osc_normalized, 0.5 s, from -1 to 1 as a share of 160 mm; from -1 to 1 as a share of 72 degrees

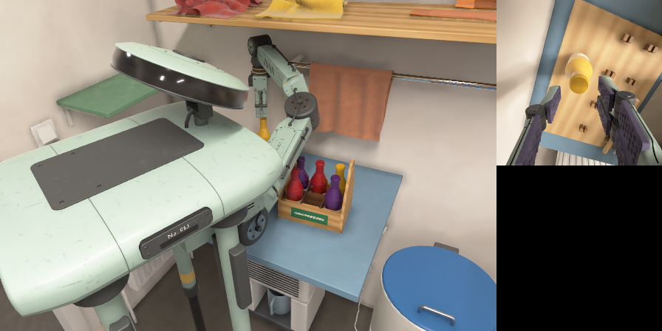R 657 409 222, 0 0 -100, -75 -66 1, 46. Base. Camera -157 -571 817, 49 67 -56, 78 -63 -6

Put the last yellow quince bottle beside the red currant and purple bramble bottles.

[-0.004, 0.003, -0.111, 0.000, 0.000, 0.000, 0.24, 0.000, 0.000, 0.000]
